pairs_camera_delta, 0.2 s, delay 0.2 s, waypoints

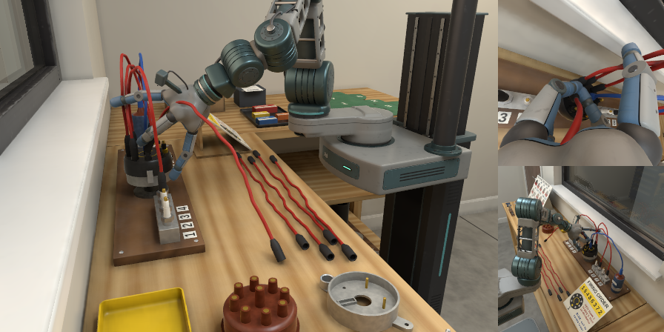R -219 -59 908, -79 54 29, 15 -29 95, 0, tips 0 -9 158, 97 0 156, 0 1 154, -97 0 156. Base. Camera 1283, -2 -93 -36

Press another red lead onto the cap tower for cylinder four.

position x=+5 y=-1 z=-4 rotation rx=+0.3 ry=+0.0 rz=+0.1 grip=+11 thumb thumb_x=+0 thumb_y=-7 thumb_z=-1 index index_x=+23 index_y=+0 index_z=-15 middle middle_x=+0 middle_y=+15 middle_z=+3 ring ring_x=-22 ring_y=+0 ring_z=-14 | base forward=+0 left=+0 turn_left=+0.0
